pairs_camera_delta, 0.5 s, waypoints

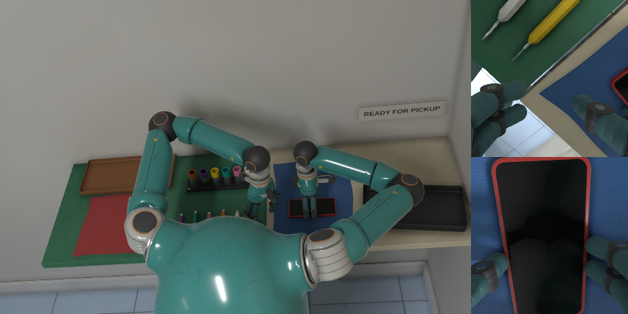R 236 156 1813, 14 71 68, -5 70 -72, 67, tips 0 -45 145, 12 39 147, -12 39 146. L 87 171 1714, 12 71 69, 74 -53 41, 40, tips 0 29 146, 12 -28 146, -12 -28 146. Base. Camera 1428, -14 -70 -70

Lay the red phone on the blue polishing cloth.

R: position x=+0 y=-2 z=-2 rotation rx=-0.1 ry=+0.0 rz=+0.0 grip=+17 thumb thumb_x=+0 thumb_y=-6 thumb_z=+0 index index_x=+0 index_y=+12 index_z=+0 middle middle_x=+0 middle_y=+12 middle_z=+0 | L: position x=+11 y=+3 z=+4 grip=+1 thumb thumb_x=+0 thumb_y=+0 thumb_z=+0 index index_x=+0 index_y=-1 index_z=+0 middle middle_x=+0 middle_y=-1 middle_z=+0 | base forward=+0 left=+0 turn_left=+0.0
